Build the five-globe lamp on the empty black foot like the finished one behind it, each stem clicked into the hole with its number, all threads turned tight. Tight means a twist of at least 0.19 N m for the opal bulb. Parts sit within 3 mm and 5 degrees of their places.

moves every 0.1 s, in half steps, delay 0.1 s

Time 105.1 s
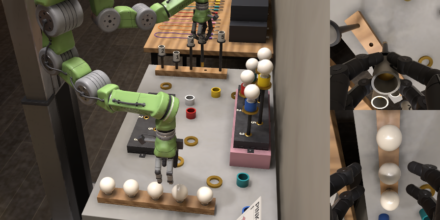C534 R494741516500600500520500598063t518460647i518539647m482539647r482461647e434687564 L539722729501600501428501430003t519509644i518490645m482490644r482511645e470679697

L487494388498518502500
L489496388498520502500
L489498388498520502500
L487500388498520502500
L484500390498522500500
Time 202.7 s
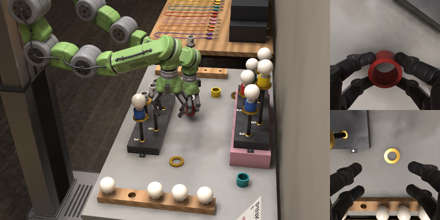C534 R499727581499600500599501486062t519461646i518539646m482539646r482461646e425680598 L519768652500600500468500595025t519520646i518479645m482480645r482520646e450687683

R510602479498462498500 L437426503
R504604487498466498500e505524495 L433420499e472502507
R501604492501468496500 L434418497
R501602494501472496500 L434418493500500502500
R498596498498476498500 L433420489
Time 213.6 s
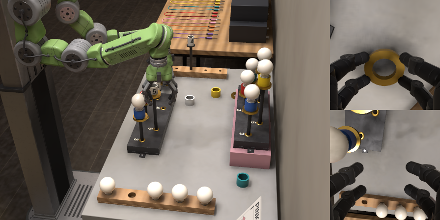C534 R490716588499600500600501498057t519463647i518537646m482536646r482463647e417676601 L493772718500600500468500595040t519527646i518471646m482471646r482528646e416703707

R515574434 L492412452
R517580436 L496416442
R516580440 L497422435
R515576446 L494434426
R514568454 L489446421
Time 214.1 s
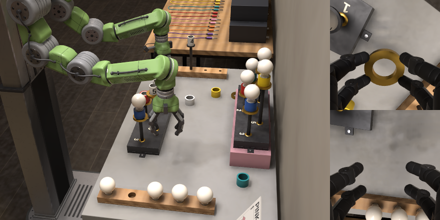C534 R495739568499600500600501498057t519463647i518537646m482537646r482464647e423684593 L491746704500600500468500595040t519527646i518471646m482471646r482528646e415696705

R510556467 L480464417
R506538477 L469484418
R502520490 L469502434
L472512451
L480518472
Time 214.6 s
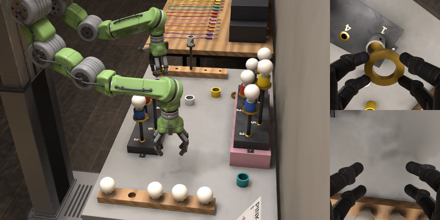C534 R498752559500600500600500498057t519463647i518537646m482537646r482464647e426687589 L486739683500600501468499595040t519527646i518471646m482471646r482528646e412692702

L490518488
L496510497
hold
L500500502
hold
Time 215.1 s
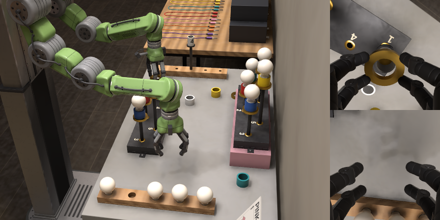C534 R498752559500600500600500498057t519463647i518537646m482537646r482464647e426687589 L483743679500600500468500595040t519527646i518471646m482471646r482528646e411693701

hold
L497500504
L497504504
L497510504
L500514502
L500516500
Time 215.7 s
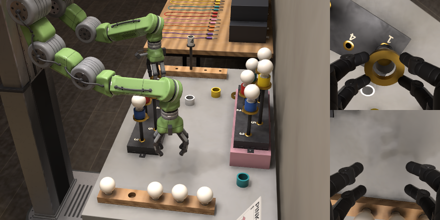C534 R498752559500600500600500498057t519463647i518537646m482537646r482464647e426687589 L483744679500600500468500595040t519527646i518471646m482471646r482528646e411694702

L498518502
L498524502
L498532502
L498532500
L498530500
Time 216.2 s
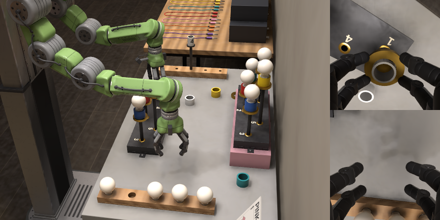C534 R498752559500600500600500498057t519463647i518537646m482537646r482464647e426687589 L484751679499600500468500595040t519527646i518471646m482471646r482528646e410696702

L498522502
L498512502
hold
hold
hold
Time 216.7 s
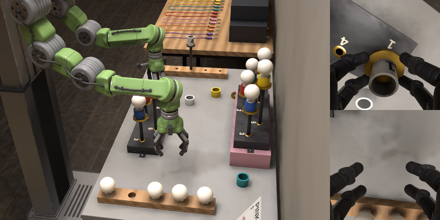C534 R498752559500600500600500498057t519463647i518537646m482537646r482464647e426687589 L483756679500600500468500595040t519527646i518471646m482471646r482528646e410698702

hold
hold
L500502502
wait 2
Lt500492498i501512498m501511498r501490498
Lt500497499i500504499m500504499r500496499
Lt500501500i500499500m500499500r500501500
L498498502t500501500i500499500m500499500r500501500
L498482502t500502500i500498500m500498500r500502500
L498462500t500502500i500498500m500498500r500502500
L498446500t500507500i500495500m500495500r500506500
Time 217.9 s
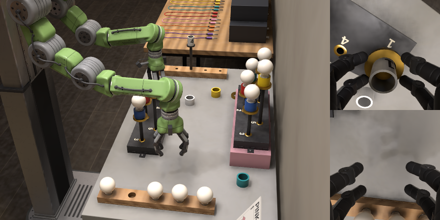C534 R498752559500600500600500498057t519463647i518537646m482537646r482464647e426687589 L484753679500600500468500595045t519529647i518468646m482469646r482530646e410697702

L498442502t500507500i500495500m500495500r500506500
L505450509r500505500
L510462522
L522462546
L535458569
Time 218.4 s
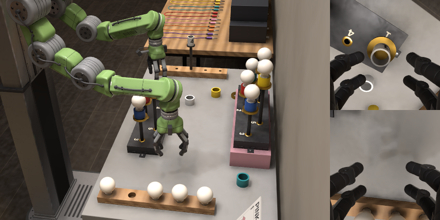C534 R498752559500600500600500498057t519463647i518537646m482537646r482464647e426687589 L485740683500600500468500595057t519536647i518464646m482464646r482536646e411692702

L536456585
L534456595
L530456598
L526456600
Re502502498 L519458601e530468523
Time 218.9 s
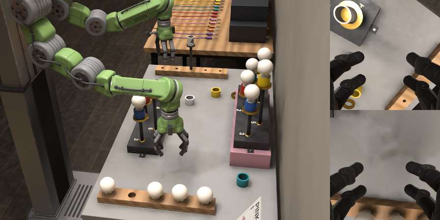C534 R498752559500600500600500498057t519463647i518537646m482537646r482464647e426687589 L495729707499600499468501595057t519536647i518464646m482464646r482536646e420687705

Re502504498 L513458602e528462525
L507458601
L503458600
Re502490498 L498456595e517488517
L493458586
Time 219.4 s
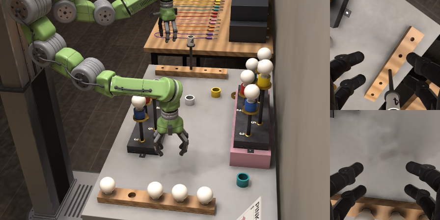C534 R498752559500600500600500498057t519463647i518537646m482537646r482464647e426688589 L498717734500600499468501595057t519536647i518464646m482464646r482536646e427678712

L491468567
L490476545
L492486521
L495494505
hold
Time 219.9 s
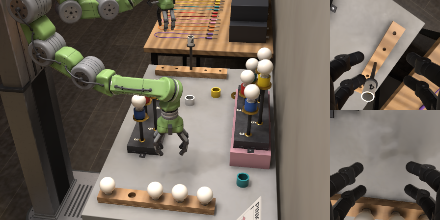C534 R498752560500600500600500498057t519463647i518537646m482537646r482464647e426686589 L497711748500600499468500595057t519536647i518464646m482464646r482536646e430674718

hold
hold
hold
B501500500
B507499500
B516499500
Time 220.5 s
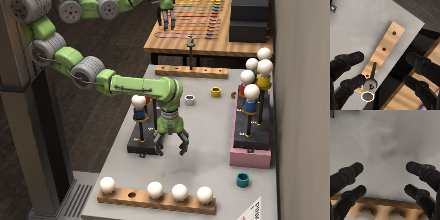C534 R498752560500600500600500498057t519463647i518537646m482537646r482464647e426686589 L497711747500600500468500595057t519536647i518464646m482464646r482536646e430674718

B526498500
B533497500
B540497500
B545497500
B548496500
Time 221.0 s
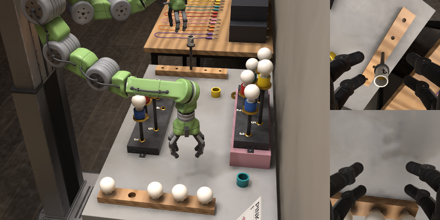C534 R514752555500600500600500498057t519463647i518537646m482537646r482464647e440686585 L513711743500600500468500595057t519536647i518464646m482464646r482536646e444674714

B550495500
B552496500
B551496500
B549496501
B545496501
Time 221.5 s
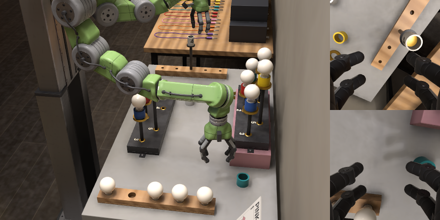C534 R541752547500600500600500498057t519463647i518537646m482537646r482464647e467686578 L540711735500600500468500595057t519536647i518464646m482464646r482536646e471674707

B541497500
B534497500
B527498500
B519499500
B510499500
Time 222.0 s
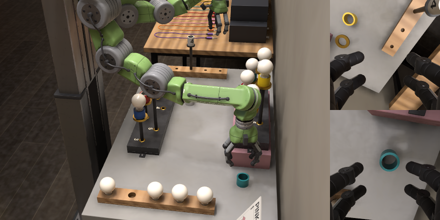C534 R560752542500600500600500498057t519463647i518537646m482537646r482464647e486686572 L558711730499600500468500595057t519536647i518464646m482464646r482536646e490674701

hold
hold
hold
hold
hold
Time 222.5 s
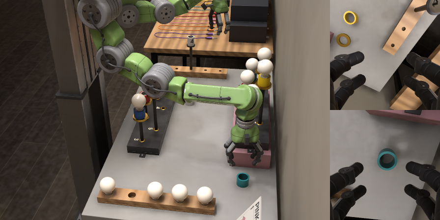C534 R560752542500600500600500498057t519463647i518537646m482537646r482464647e489686571 L558711730500600500468500595057t519536647i518464646m482464646r482536646e492674700

hold
hold
hold
hold
hold
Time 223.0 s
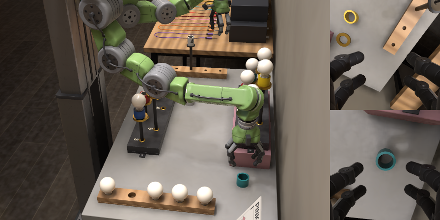C534 R561752542500600500600500498057t519463647i518537646m482537646r482464647e489686571 L560711730499600500468500595057t519536647i518464646m482464646r482536646e493674700

R498514500500496500500r500501500
R500532498500490500500t500504500i500494500m500494500r500506499
R500550500500482500500t500502500i500498500m500498500r500502500
R500558502500476500500t500503500i500497500m500497500r500504500
R498550502500480498500t500507499i500491499m500491499r500509499
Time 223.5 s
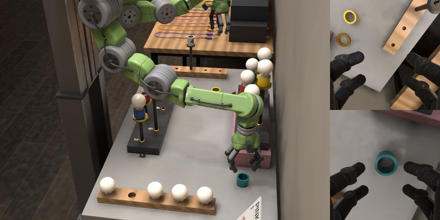C534 R561760542500600500600500508052t519466647i518534646m482534647r482467647e490687571 L559711730499600500468500595057t519536647i518464646m482464646r482536646e493674700

R496536501500490498500t500501500i500499500m500499500r500501500
R496516499m500501500r500498500
R498504500
hold
hold
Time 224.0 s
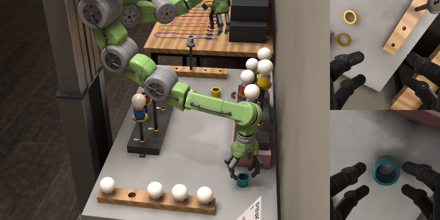C534 R561767542500600500599500515049t519467647i518532646m482532646r482468647e491689571 L559711730500600500468500595057t519536647i518464646m482464646r482536646e493674700

Ri500501500
hold
hold
R498498500
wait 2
R500508500
R500518500
R500524500
R498526500500498500500
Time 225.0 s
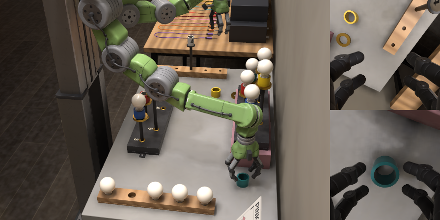C534 R562769542500600500599500515050t519467647i518533646m482533646r482467647e492689570 L559711730500600500468500595057t519536647i518464646m482464646r482536646e493674700

R498520500
R496512501
hold
hold
R498498500
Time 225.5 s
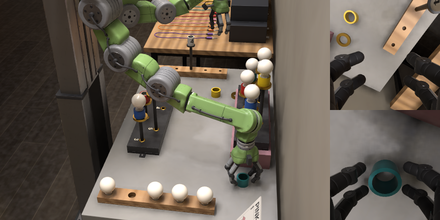C534 R562774542500600500599500516050t519467647i518533646m482533646r482467647e493689570 L559711730500600500468500595057t519536647i518464646m482464646r482536646e493674700

hold
Rt500503500i500498500m500498500r500503500
R498500500500502500500t500508500i500492500m500492500r500508500
Rt500512500i500488500m500488500r500512500
R498498500t500512500i500488500m500488500r500512500
Rt500501500i500499500m500499500r500502500
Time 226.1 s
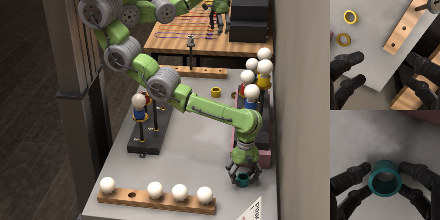C534 R562774542500600500599500515032t519476647i518525646m482524646r482476647e493689570 L559711730500600500468500595057t519536647i518464646m482464646r482536646e493674700

Rt500504498i500494498m500494498r500507498
Rt500508497i500487496m500488496r500512496
Rt500512496i500483494m500483494r500517494
Ri500485495m500485495
hold
hold
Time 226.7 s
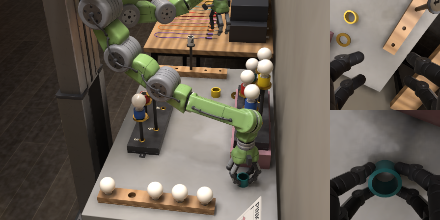C534 R562774542500600500599500515024t519480646i518520646m482520645r482480646e493689570 L559711730500600500468500595057t519536647i518464646m482464646r482536646e493674700

Rt499509497
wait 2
R498496502500498500500
R498482502
R493464505
R479448517500498500500
R466438531500494500500
R458426546500490500500
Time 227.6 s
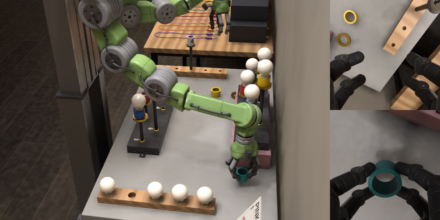C534 R560767543500600500599500516024t519480646i518520646m482520645r482480646e489690572 L559711730499600500468500595057t519536647i518464646m482464646r482536646e493674700

R453420559500490500500
R454422567502488502500
R457428576502486502500
R462436583502486502500
R462444589502484502500
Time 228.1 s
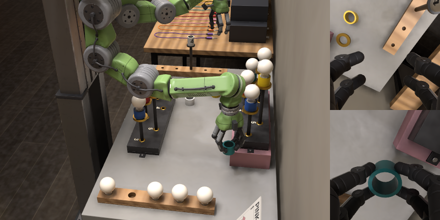C534 R549747560501600500596499526024t519480646i518520646m482520645r482480646e474692581 L559711730499600500468500595057t519536647i518464646m482464646r482536646e493674700

R465454596502482502500
R467462600500482502500
R470468604500484502500
R472476607502484502500e478484523 Le502502500
R472484607502482502500e482486521 Le502504500
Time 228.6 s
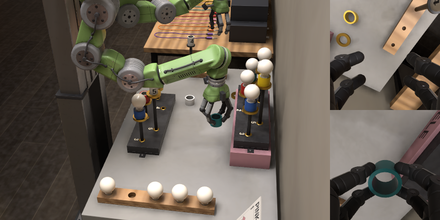C534 R540735586501600499591500541024t519480646i518520646m482520645r482480646e464690589 L559711730499600500468500595057t519536647i518464646m482464646r482536646e493674700

R473488609502482500500e486494520 Le502504500
R473494609502484500500
R473496609502486500500
R471498609502486500500
R472500607502486500500
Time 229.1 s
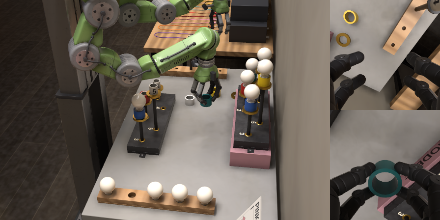C534 R533732615500600499584500554024t519480646i518520646m482520645r482480646e461688595 L559711730499600500468500595057t519536647i518464646m482464646r482536646e493675700

R472502603502488500500
R476504595502492500500
R479504574502494500500
R483502550502496500500
R490502525
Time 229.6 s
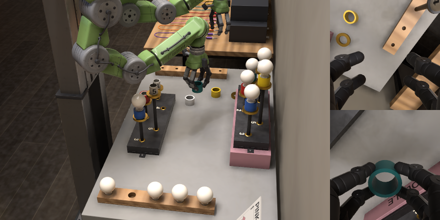C534 R527733641500600499578500562024t519480646i518520646m482520645r482480646e463689602 L559711730499600500468500595057t519536647i518464646m482464646r482536646e493675700

hold
R498498500
hold
B499500500
B492503500
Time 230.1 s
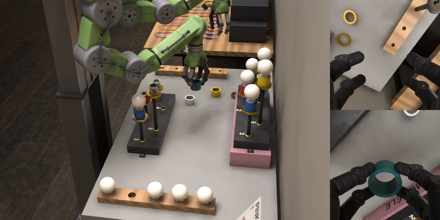C534 R526733645500600500578500563024t519480646i518520646m482520645r482480646e463690603 L559711730500600500468500595057t519536647i518464646m482464646r482536646e493675700

B480508499
B466513499
B455517499
B447519499
B446520499
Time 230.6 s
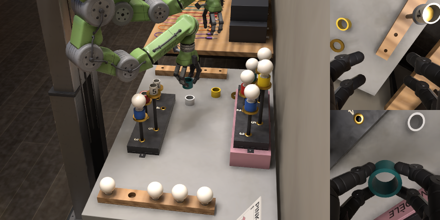C534 R514733651500600500578500562024t519480646i518520646m482520645r482480646e451690610 L549711736499600500468500595057t519536647i518464646m482464646r482536646e481674708

B449519499
B457516499
B468512499
B483507499
hold
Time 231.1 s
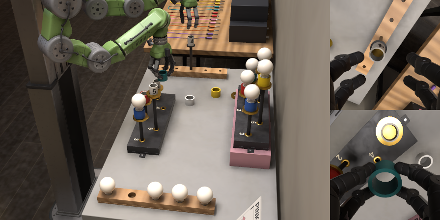C534 R490732666501600500578500562024t519480646i518520646m482520645r482480646e428690624 L524711752500600499468501595057t519536647i518464646m482464646r482536646e459675721

hold
hold
hold
hold
hold
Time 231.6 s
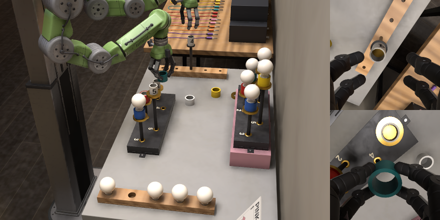C534 R491733665500600500579500562024t519480646i518520646m482520645r482480646e427690625 L525711750499600500468500595057t519536647i518464646m482464646r482536646e458675722

hold
hold
hold
hold
R489502518 L503508492t500495500i500505500m500505500r500495500
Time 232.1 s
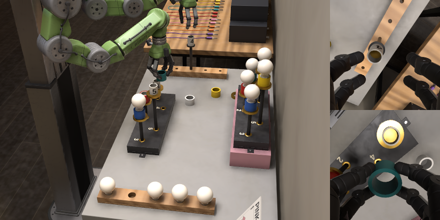C534 R490733666500600500578500562024t519480646i518520646m482520645r482480646e427690625 L524711751500600500468500595057t519536647i518464646m482464646r482536646e458675722

R475506540 L506518489t500489500i500510500m500510500r500490500
R471512552500498500500 L507530481t500497500i500504500m500504500r500496500e501516492
R473518552 L508538477500498498500t500494498i500510498m500510498r500490498e498516489
R480526535 L505536481t500497500i500503500m500503500r500497500e493514491
R491526515e501510504 L502526488t500498500m500502500r500498500e497514495
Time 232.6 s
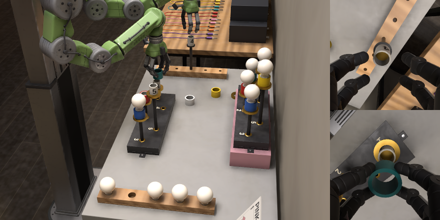C534 R485736676500600499578500563024t519480646i518520646m482520645r482480646e427692628 L526718748500600500468500595043t519530646i518471646m482471646r482529646e458678721

R496516501e500506500 L499512494t500495499i500506499m500506499r500494499e500506500
Re500502500 Lt499500500i500500501m500500501r500500501e500504500
L496500499t500496499i500505499m500505499r500495499
Lt500501501i500498501m500498501r500502501
Lt500498500i500505499m500505499r500496499
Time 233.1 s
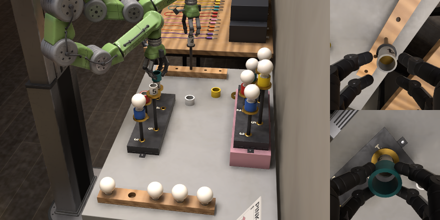C534 R484740679500600500578500563024t519480646i518520646m482520645r482480646e427694629 L527722746500600500468500595034t518525646i518475646m482476646r482524646e457680720

R498500500 L496502501t500502501i500498501m500498501r500502501
R496504501 L496504501t500501501r500502501
R496510501 L496510501
R496512499 L496516499
R496512499 L496526497
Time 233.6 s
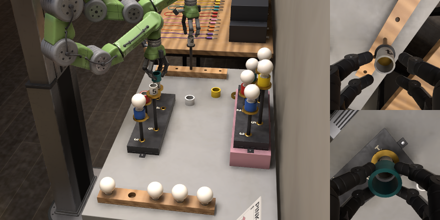C534 R484741679500600500578500563024t519480646i518520646m482520645r482480646e427694629 L527723747500600500468500595034t518526647i518475647m482475647r482525646e457681720

R498514500 L496532497
R498520498 L498532498
R498526498 L498524500
R498526498 L498516498
R498522498 L496510499
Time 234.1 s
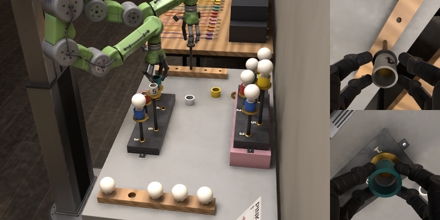C534 R483746679500600500578500563024t519480646i518520646m482520645r482480646e426697629 L527731747500600500468500595035t518526647i518475647m482475647r482525647e456685720

R496516499
R498510500
L498498498
hold
hold
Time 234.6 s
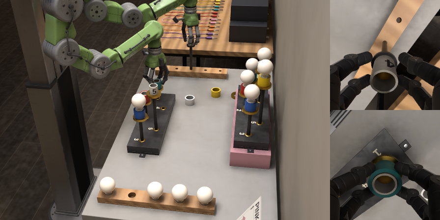C534 R483750679500600500578500563024t519480646i518520646m482520645r482480646e426698628 L526733747500600500468500595035t518526647i518475647m482475647r482525647e456686720

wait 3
L496496497
hold
hold
Rm499487496 L498498498
hold
Rt500507497i500490497m500490497r500511496 Lt500497500i500503500m500503500r500497500
Rt500502499i500496499m500497499r500504499 Lt500491500i500509500m500508500r500492500
Rt500499500i500501500m500501500r500499500 Lt500487500i500512500m500512500r500488500
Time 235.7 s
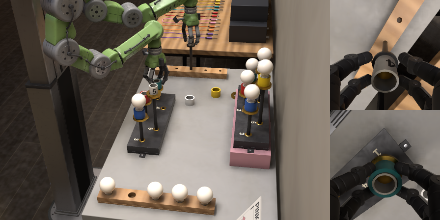C534 R484750679500600500578500563024t519480646i518521646m482520646r482480646e426698628 L526732747500600500468500595034t518525647i518475647m482475647r482525647e456686720

Rt500499500i500501500m500501500r500499500 Lt500491500i500509500m500509500r500491500
R496496497t500498500i500502500m500502500r500498500 Lt500494498i500508497m500508497r500492497
R496480497t500498500i500502500m500502500r500498500 Lt500497500i500502500m500502500r500498500
R498460498t500494500i500506500m500506500r500494500 Lt500496498i500505498m500505498r500495498
R503456496t500487500i500512500m500512500r500487500 Lt500489496i500514495m500514495r500486495
